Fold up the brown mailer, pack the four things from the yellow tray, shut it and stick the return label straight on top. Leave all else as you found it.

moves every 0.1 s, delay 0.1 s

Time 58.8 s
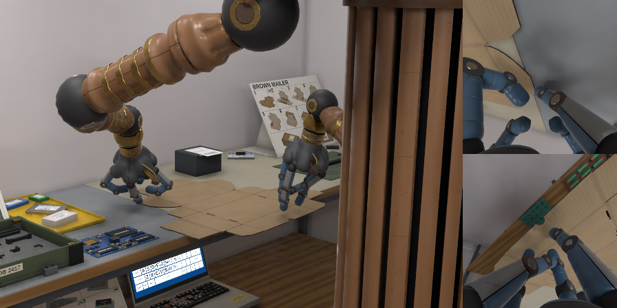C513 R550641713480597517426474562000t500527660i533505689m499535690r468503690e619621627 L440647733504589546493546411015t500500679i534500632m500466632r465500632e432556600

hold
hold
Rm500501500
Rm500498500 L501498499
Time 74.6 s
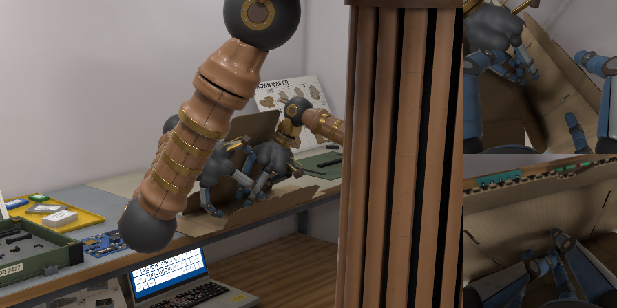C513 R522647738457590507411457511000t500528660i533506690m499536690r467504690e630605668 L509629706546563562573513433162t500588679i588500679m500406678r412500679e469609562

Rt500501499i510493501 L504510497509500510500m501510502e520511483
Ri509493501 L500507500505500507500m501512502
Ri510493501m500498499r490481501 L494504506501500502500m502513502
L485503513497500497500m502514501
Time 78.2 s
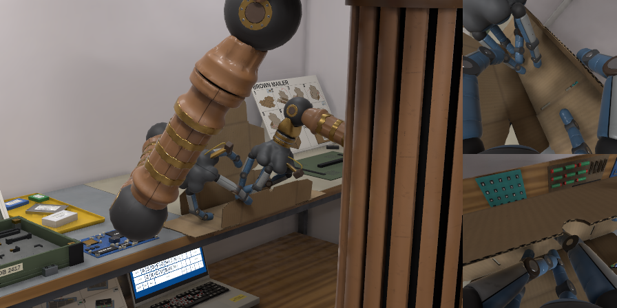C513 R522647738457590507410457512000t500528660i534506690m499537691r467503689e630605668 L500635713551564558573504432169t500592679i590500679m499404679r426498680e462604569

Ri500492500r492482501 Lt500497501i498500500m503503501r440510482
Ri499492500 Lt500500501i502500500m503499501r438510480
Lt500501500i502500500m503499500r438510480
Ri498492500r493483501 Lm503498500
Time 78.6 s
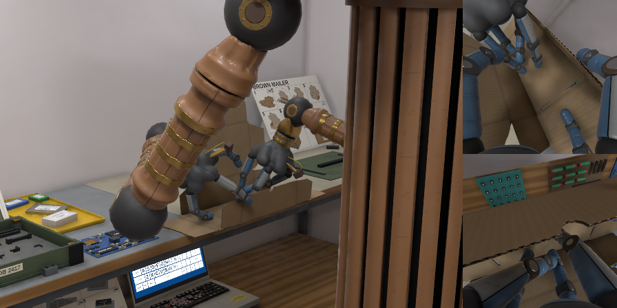C513 R522647738458590507410457511000t500528660i534505689m499536690r466503689e630605668 L500635713551564558573504432170t500593680i590500679m500403679r425499680e462604569

Ri498492500 Lt500501500
Rr494483501
Rm500498500r496483500
Rr497483500
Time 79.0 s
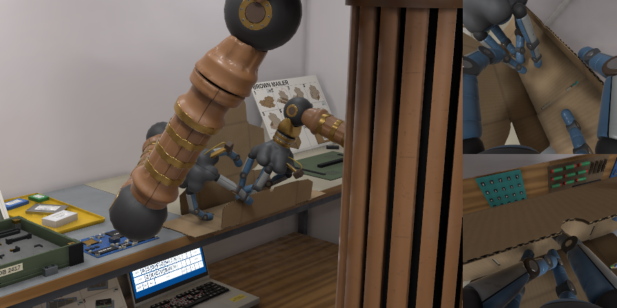C513 R522647738458590507410457511000t500528660i533505690m499536690r466503690e630605668 L500635713550564558573505432174t500595679i591500679m501402679r424500679e462604569

Ri498492500 Lt500497500i498500500m502502500r441509481
Rm500496499
Rt500501499i497492500r498483500 Lt500496500m502502499
Rm500496499
Rt500500499i499491500r499483500 Lt500496500m501501499
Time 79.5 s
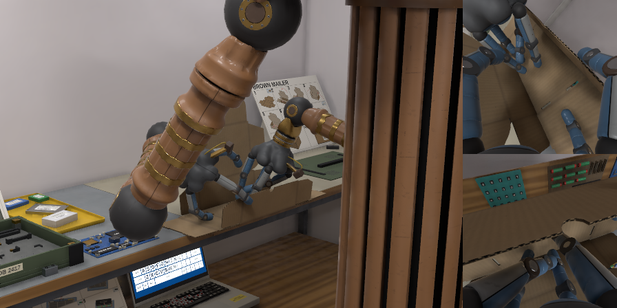C513 R522647738457590507410457512000t500528660i533506690m499536690r467503690e630605668 L500635713550564558573505432170t500593679i590500679m501404679r424500679e462604569

Ri495491499m500497499r498483500 Lm501501500
Rt500502498
Rt500503498r498483500
Ri494491498
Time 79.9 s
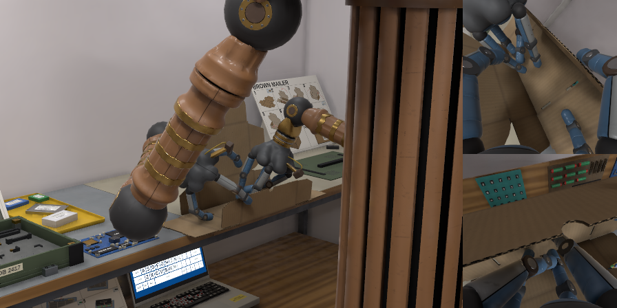C513 R522647738457590507410457512000t500528660i532505690m499535690r467503690e630605668 L500635713550564558573505432169t500592679i590500679m500404678r424500679e462604569

Ri493491498m500499500
Rt500500499i495491498r499483500
Ri499491499r499483500 Lt500496500i498500500m501503501r443509482
Ri497491499m500499500 Lm501504501
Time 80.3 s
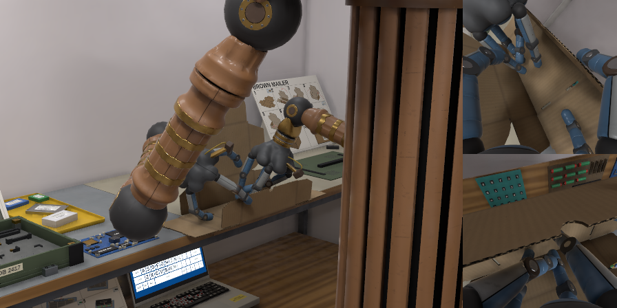C513 R522647738458590507410457512000t500528660i533505690m499537690r467503690e630605668 L500635713550564558573505432169t500592679i590500679m500404678r424500679e462604569

Rm500499500 Lt500496500
Rm500498500r504483498 L502511496
Rt500502499m500497500 Lt500496501m500503501r449508487
Ri496491499m500496499r503483498 Lt500495501i498500500m500511501r467504495
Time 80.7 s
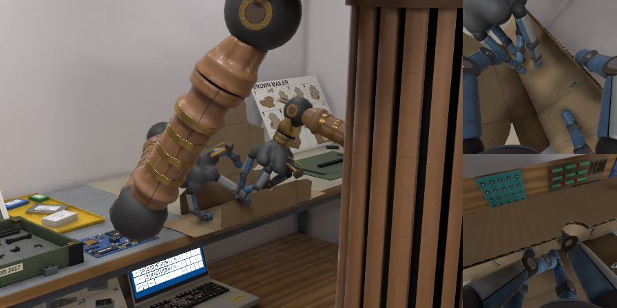C513 R522647738457590507410457512000t500527660i534505690m499537691r468503690e630605668 L500635713550564559573505432165t500589679i588500679m500405679r423500679e463604569

Rt500502499i495491499m500495499r498483499 Lm500513500r465504494
Rt500501499r496483500 Lt500495500m500513500r463505494
Ri494491499r498483500 Lt500497499m500506500r465505494
Rt500501499 L502510499t500496500i498500500m499507500r475503498
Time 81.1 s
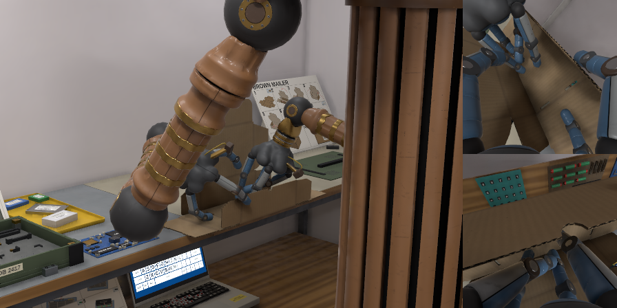C513 R522647738458590507410457512000t500528660i533505690m499536691r467503690e630605668 L499636712550564558573505432155t500587679i587500679m501412678r425499679e463605568

Rt500501500i494491499m500496499 Lt500496500m499507500r473503497
Rr498484499 Lm499508500r470503497
Rr497484500 Lt500496500m499507501r467504496
Rt500501498i496491499m500497499r498484499 Lt500496500r465504496
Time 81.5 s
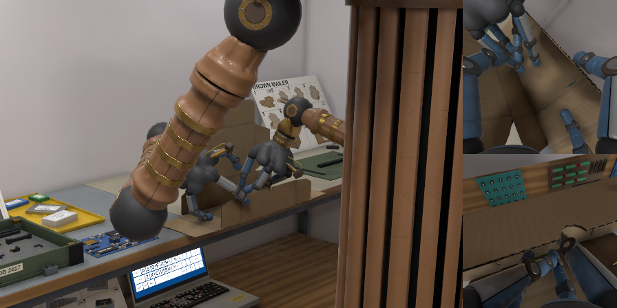C513 R522647738458590507410457512000t500528661i533505690m499536690r467503690e630605668 L499636712550565558573504432152t500586679i585500679m501414678r427499679e463604569

Rt500500499i497491499r499484499 Lm498507501r463504495
Rt500501499m500498499 Lr461504494
Rt500498502i496491498r501484499 Lr459504493
Ri495491498r498484500 Lr456504492
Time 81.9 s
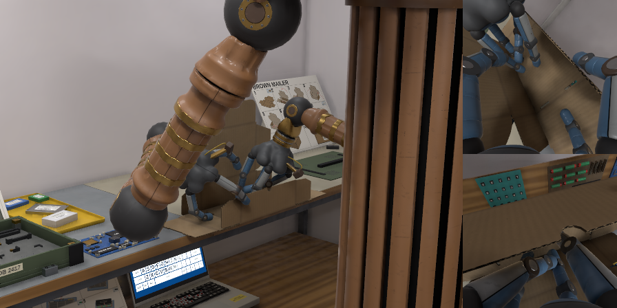C513 R522647738458590507410457512000t500528660i533505690m499536690r466503689e630605668 L499636712550564558573504432150t500585679i585500679m500415679r426499679e463604569

Rt500500499m500501500 Lr454505492
Rt500500499i493491498r498484500 Lr453505491
Rt500501499i492491498m500502501r499484500 Lm499506501r452505490
R499507497t500503498m500495500 L502511499r451505489
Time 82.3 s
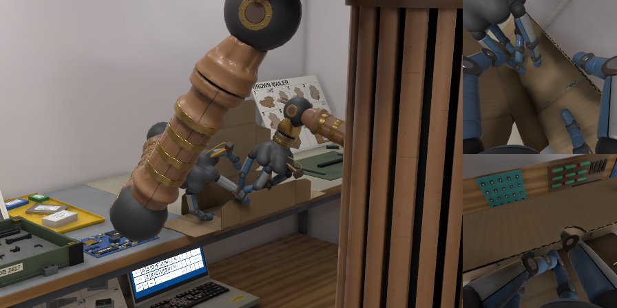C513 R522647738458590507410457512000t500527660i533505689m499537690r466503689e630605668 L500636712550564558573505432150t500585679i585500679m499415679r425499679e463604569

R497497492r502484499 L502513499r450505488e500501499
R501483494499495497500t500501499i493494498m500497500r502485499e502490515 L503514498m500505501r448504487
R508470502500486495500t500501499i502504501m500495499r503489499 Lt500497501r447504487
R518461515501478494500i505507502m500496499r502508501 Lm500504501r445503486
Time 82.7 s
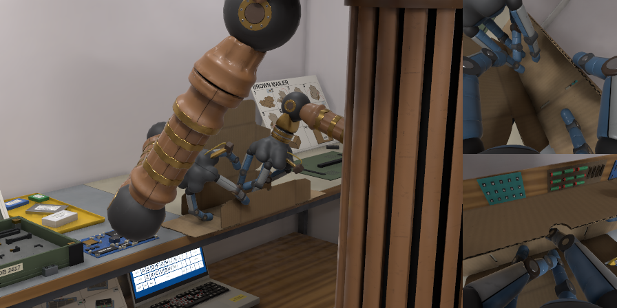C513 R523640737461592504408461503000t500527660i526498687m499537691r467487689e631601674 L499636713549565558574505432149t500584679i585500679m500416679r426500679e462604568

R527459525501473493500t500501499i506507502m500497499r501511501 Lm500504500r444504485
R532465532502473494500m500496499r501512500 Lm500504500
R531474535503476496500r500509500 Lt500498500r443504484
R531483536504478498500i501501500r500505500
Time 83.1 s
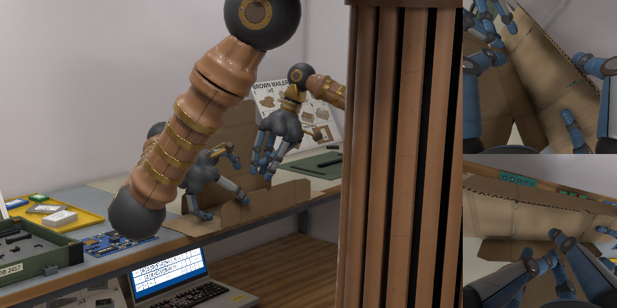C513 R536625749469595494411469466000t500528660i531505689m499536690r468501690e636586691 L499636713549565558574505432149t500584679i585500679m499416679r426500679e462604568

R532487538505480500500t500502498r500503500e514471522 Lm500503500
R533490542505481500500 Lm501503500
R534493546505481500500 Lt500499500
R518499547504486501500m500497499
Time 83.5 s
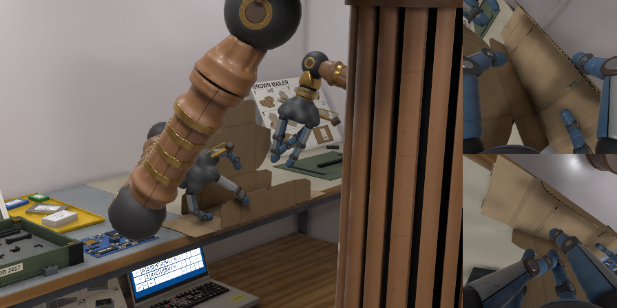C513 R548621765471595492424472442000t500528660i532505689m499536690r468504690e641576698 L500636713549565558574505432149t500584679i585500679m499415679r426500679e462604568

R495504549502494503500
R479508547500499503500 Lt500499500
R477513538500500503500m500499500 Lt500500499
R481521527501501504500t500501499 Lm502504500
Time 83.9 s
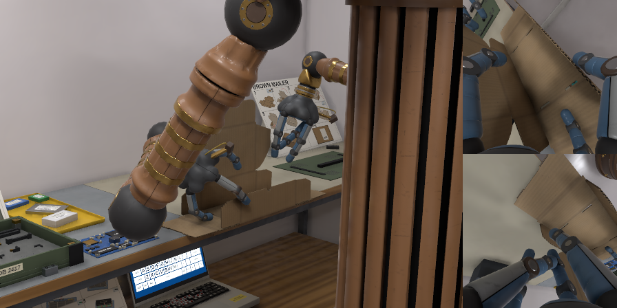C513 R546624786468594489431469435000t500528660i532505689m499536690r468504690e631564708 L499636713549565558574505433150t500585679i585500679m499415679r426500678e462604568

R487532513501501505500 Lt500499500
R491536502500501505500 Lt500499501
R494532493500500504500
R498524486500499504500e506515492
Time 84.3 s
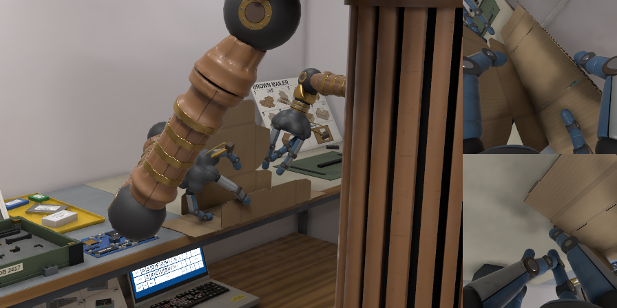C513 R541637791461591487434463435000t500528660i532505689m499537690r468504690e619562709 L500636713549565558574505433152t500587679i585500679m500415679r426500678e462604568

R508513477500498503500
R514505469501497502500 Lt500497500r443505485
R511501465501499502500t500502499m500497499
R504500464501502500500m501496499 Lm501503501
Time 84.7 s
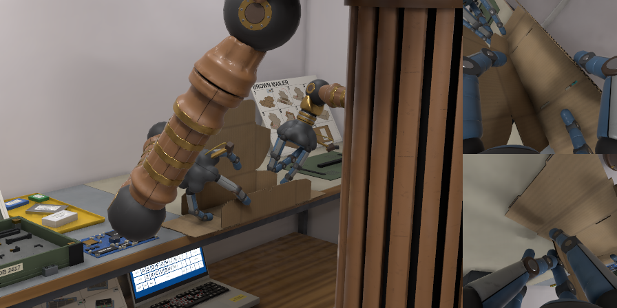C513 R544642781458590487437461433000t500528660i532505689m498536690r468504690e628572704 L500636713549565558574504432152t500587679i585500679m500415679r426499678e462604568

R496498463503509496500t500500499m501497499 L502513498
R489497463504516492500m501498500
R483496465502521488500t500501499m500499500 Lt500497501
R478496469500524486500t500498501
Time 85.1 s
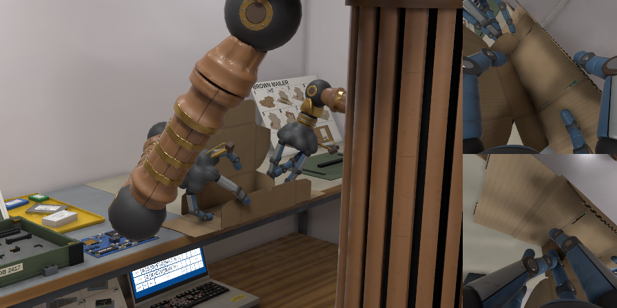C513 R543640766464593499423469443000t500527660i532505689m499535690r468504690e638585692 L500636713549565558574505432152t500587679i585500679m500415679r426499678e462604568

R476497476499527488500t500498502m501498499
R477499483498528492500t500500499e478502502 Lr444506485
R477500488498529496500 Lm502504500
R478500492498527498500t500501499m500499500
